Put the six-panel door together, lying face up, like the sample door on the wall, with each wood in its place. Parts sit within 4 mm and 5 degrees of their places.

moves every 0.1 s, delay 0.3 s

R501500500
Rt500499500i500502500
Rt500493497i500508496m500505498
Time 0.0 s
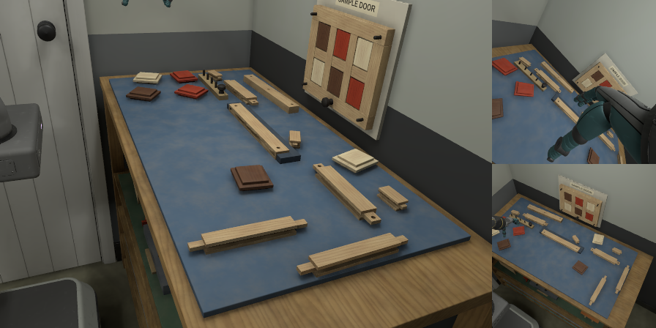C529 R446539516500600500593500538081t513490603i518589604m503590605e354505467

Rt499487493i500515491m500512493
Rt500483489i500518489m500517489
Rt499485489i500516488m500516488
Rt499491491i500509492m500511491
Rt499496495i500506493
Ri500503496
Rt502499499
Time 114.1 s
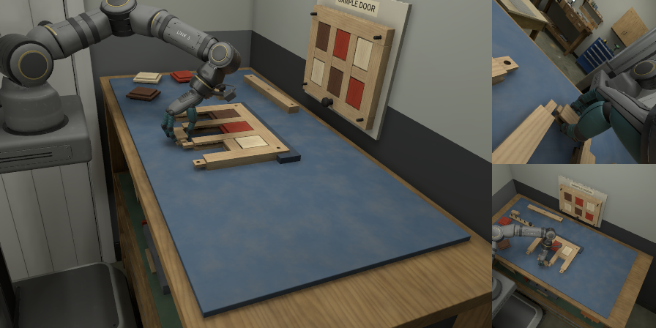C529 R470610481496600498408495460017t513524604i518553605m503554605e426551529

R505500502
hold
hold
hold
hold
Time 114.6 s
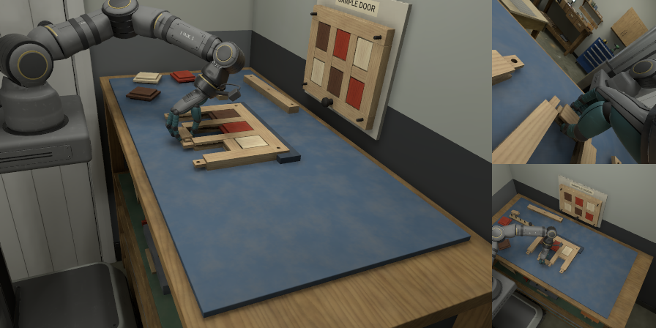C529 R473610482496600498408495460017t513524604i518553605m503554605e428551528

R505500502t501507498i499495498m500497499
R510500505t500499500i500499500m500499500
R515500507i500501500m500501500
R518500508501500498500t499498500i501500500m500502500
R519499509503500494500t499498500i500500499m500503500
R520499510506500488500t499498500i500499499m500504500
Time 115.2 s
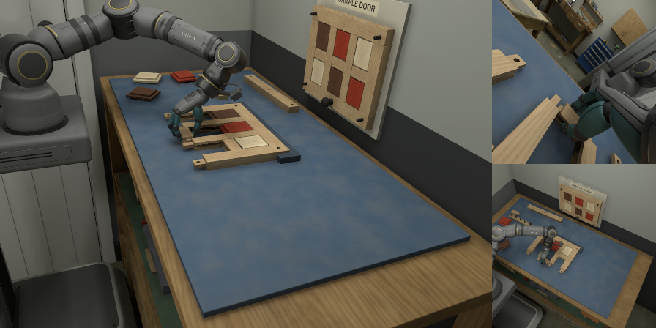C529 R474610483496600498408495461019t514524604i518555606m503554605e428552528

R521498510508499483500t498492500i500504499m500509500e494490503
R521497509509499481500t497488500i500505499m500510500
R518496508509499480500t499491500m500508500
R516496507509499480500t500497500i500504500
R518496509508499483500t500501500
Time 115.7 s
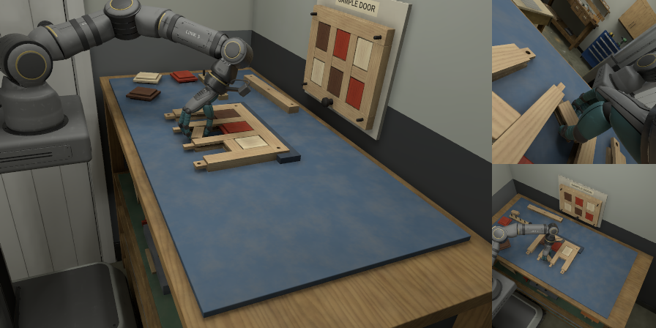C529 R482610486506600502408506461029t514518604i518561606m503559605e430551526

R520497511507500486500
R522498511i500499500
R520500510
R514500507
hold
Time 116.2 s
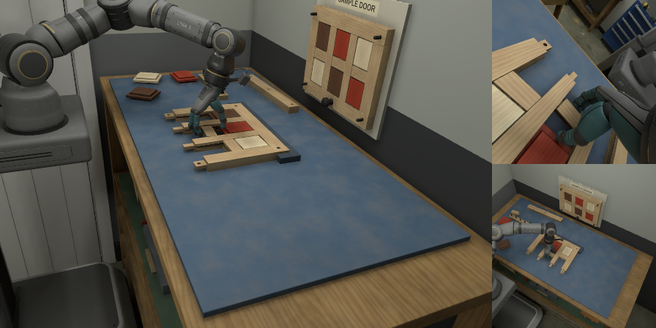C529 R490608490530594513414533462044t513511605i518568605m503567605e426546527

hold
hold
hold
R496495497t500495500i500505500m500506500
R493489496t500489500i500511500m500513500
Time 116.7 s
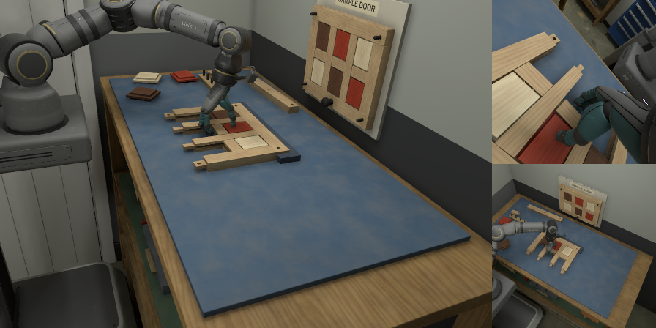C529 R495608493534593515415537463043t513511605i518567605m503567605e428547525

R493479496t500484500i500516500m500517500
R495473497t500482499i500516499m500517500
R498473498t500486498i500513498m500512499
R500478499
hold
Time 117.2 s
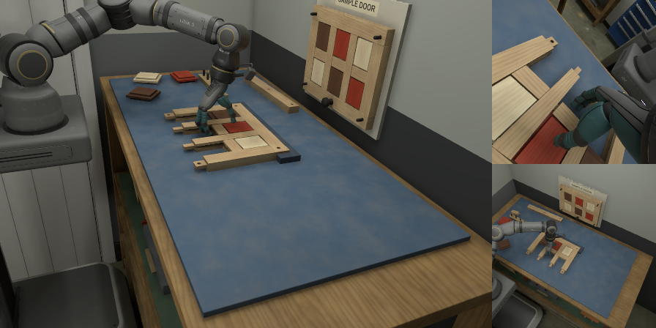C529 R494606492534593515415537463063t513502605i518577606m503578606e426545526

hold
hold
R500499500
hold
hold
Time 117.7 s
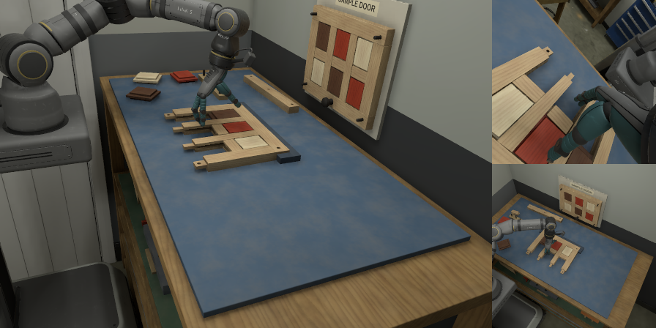C529 R493598492534593515415537463081t513489603i518590604m503590605e425542525

B500504500
B500517499
B501533499
B501543499
B501542499
B501532499
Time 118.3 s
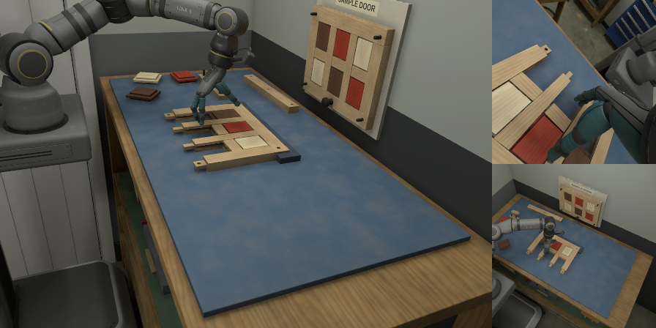C529 R492598495534593515415537463081t513488603i518590604m503590605e424542527

B501516499
hold
hold
hold
hold
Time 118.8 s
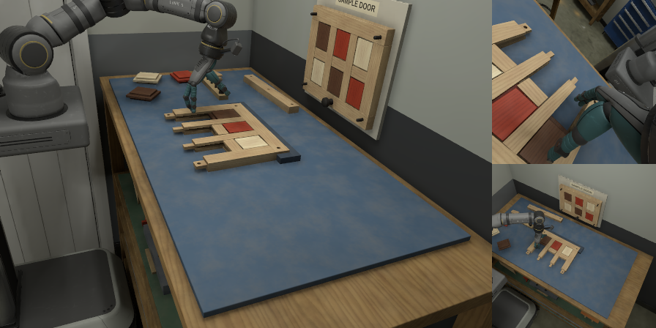C529 R486598511534593514415537463081t513488603i518590604m503590605e418542543

hold
hold
R490501507500495502500
R479501515499489505500
R463502527499481508500
R452503536497474511500
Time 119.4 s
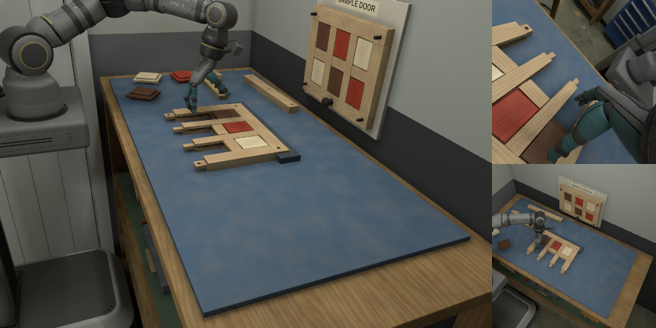C529 R486598510534593515415537463081t513488603i518590604m503590605e418542543

R443505543496470513500
R439505546495468514500e445491529
R438505547494467514500e441493526
R438505547493466513500
R437505547491466512500
